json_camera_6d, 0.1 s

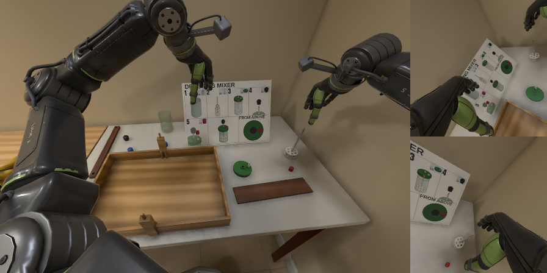R 356 -80 506, 1 75 66, 38 -61 70, 84, tips 15 -3 124, 21 95 125, 4 97 125, -12 97 122, -28 97 106. L -11 -134 454, 0 76 65, -43 59 -68, 92, tips 15 6 124, 21 -101 125, 4 -102 125, -12 -100 122, -28 -99 105. Base. Head 28 41. Camera 524, 0 -76 -66
{"right": {"position": [0.356, -0.080, 0.506], "rotation": [-0.926, -0.240, 0.292, 0.378, -0.611, 0.696], "gripper": 0.084, "thumb": [0.015, -0.003, 0.124], "index": [0.021, 0.095, 0.125], "middle": [0.004, 0.097, 0.125], "ring": [-0.012, 0.097, 0.122], "little": [-0.028, 0.097, 0.106]}, "left": {"position": [-0.011, -0.134, 0.454], "rotation": [0.904, 0.279, -0.324, -0.428, 0.590, -0.685], "gripper": 0.092, "thumb": [0.015, 0.006, 0.124], "index": [0.021, -0.101, 0.125], "middle": [0.004, -0.102, 0.125], "ring": [-0.012, -0.100, 0.122], "little": [-0.028, -0.099, 0.105]}, "base": [0.000, 0.000, 0.000], "head": [0.489, 0.713]}

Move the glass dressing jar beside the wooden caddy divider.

{"right": {"position": [0.376, -0.069, 0.542], "rotation": [-0.929, -0.233, 0.286, 0.369, -0.612, 0.699], "gripper": 0.064, "thumb": [0.015, 0.010, 0.124], "index": [0.021, 0.084, 0.126], "middle": [0.004, 0.085, 0.125], "ring": [-0.012, 0.085, 0.122], "little": [-0.027, 0.088, 0.109]}, "left": {"position": [-0.044, -0.158, 0.483], "rotation": [0.937, 0.227, -0.267, -0.350, 0.610, -0.711], "gripper": 0.079, "thumb": [0.015, -0.004, 0.126], "index": [0.021, -0.094, 0.127], "middle": [0.004, -0.096, 0.125], "ring": [-0.012, -0.097, 0.122], "little": [-0.028, -0.097, 0.106]}, "base": [0.000, 0.000, 0.000], "head": [0.486, 0.712]}
